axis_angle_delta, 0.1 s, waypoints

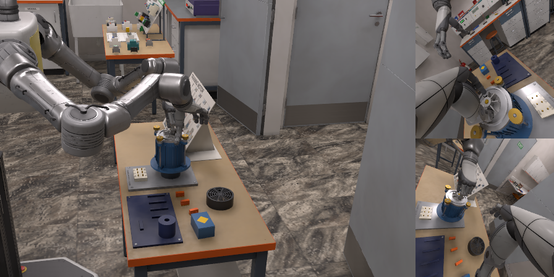R 598 -246 299, 0 0 -100, 62 79 0, 104, tips 6 -38 116, 25 140 114, 6 140 115, -11 140 111. L 580 3 216, 0 -2 -100, -11 99 -2, 26, tips 14 -21 134, 16 -80 135, 7 -47 80, -11 -43 71. Base. Camera 335 -1644 963, 21 88 -43, 98 -22 4

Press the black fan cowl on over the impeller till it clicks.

right position: 2.2 0.6 -3.4; thumb: 0.1 1.0 0.8; index: 0.0 -1.1 0.9; middle: 0.0 -1.1 0.9; ring: 0.0 -1.1 0.9
left position: 0.1 1.1 2.4; rotation: 0.44 0.09 -0.89 0.2; gripper: 2.6; thumb: 0.0 0.0 0.0; index: 0.0 0.1 0.0; middle: 0.0 0.0 -0.1; ring: 0.0 0.0 0.0
base: 0.0 0.0 0.0
